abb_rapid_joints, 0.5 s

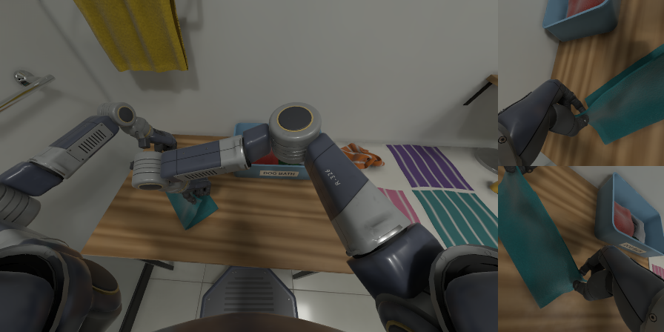R joints -28 92 -104 68 80 -93 120, 363 181 104, -27 5 -96, 87 -42 -26, 0, tips 16 39 124, 17 55 125, 6 45 63, -10 43 56, -22 42 51. L joints 57 80 -86 73 89 -70 -37, 548 331 105, -11 25 -96, -63 73 26, 0, tips 15 -38 123, 17 -54 124, 7 -45 63, -10 -43 56, -22 -41 51. Torso joints 501. Base. Head 0 52. Camera 109 2 615, 61 0 -79, 0 -100 0
T_ROB_R: MoveAbsJ [-27.9,92.2,-103.6,67.9,80.1,-92.6,120.0], vmax, fine, tool0;
T_ROB_R: g_MoveTo 0.0;
T_ROB_R: Set_thumb [15.9,38.7,123.9];
T_ROB_R: Set_index [17.2,55.4,125.1];
T_ROB_R: Set_middle [6.3,44.8,63.0];
T_ROB_R: Set_ring [-9.8,43.4,55.7];
T_ROB_R: Set_little [-22.0,41.9,51.0];
T_ROB_L: MoveAbsJ [57.3,80.2,-86.2,73.0,89.0,-70.3,-37.4], vmax, fine, tool0;
T_ROB_L: g_MoveTo 0.0;
T_ROB_L: Set_thumb [15.3,-38.0,123.1];
T_ROB_L: Set_index [16.5,-53.9,123.7];
T_ROB_L: Set_middle [6.6,-44.9,62.7];
T_ROB_L: Set_ring [-10.0,-42.8,55.7];
T_ROB_L: Set_little [-21.7,-41.4,50.7];
Set_torso [501.4];
Set_base [0.0,0.0,0.0];
Set_head [0.0,52.0];

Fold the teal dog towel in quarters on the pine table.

T_ROB_R: MoveAbsJ [-22.2,89.4,-103.9,68.2,82.2,-87.2,115.9], vmax, fine, tool0;
T_ROB_R: Set_thumb [16.5,50.9,119.6];
T_ROB_R: Set_index [18.5,44.3,120.9];
T_ROB_R: Set_middle [6.3,44.8,62.9];
T_ROB_R: Set_ring [-9.9,43.6,55.5];
T_ROB_R: Set_little [-21.4,41.1,51.6];
T_ROB_L: MoveAbsJ [49.3,80.2,-89.7,67.5,85.6,-71.2,-33.5], vmax, fine, tool0;
T_ROB_L: Set_thumb [16.1,-46.7,120.1];
T_ROB_L: Set_index [17.5,-46.3,120.8];
T_ROB_L: Set_middle [6.5,-44.4,63.0];
T_ROB_L: Set_ring [-10.1,-42.7,55.8];
T_ROB_L: Set_little [-21.2,-41.1,51.0];
Set_base [-0.1,0.0,0.0];
